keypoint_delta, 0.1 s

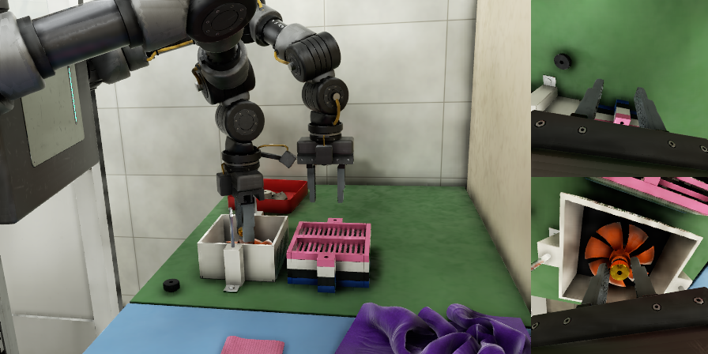R -53 356 925, -1 100 0, 30 0 -95, 32. L 111 337 1055, 0 100 0, 98 0 -20, 46. Base. Camera 419, -1 27 96, 100 5 0

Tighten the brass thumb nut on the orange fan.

R500499500476500484524500516 L500500500 B500500500
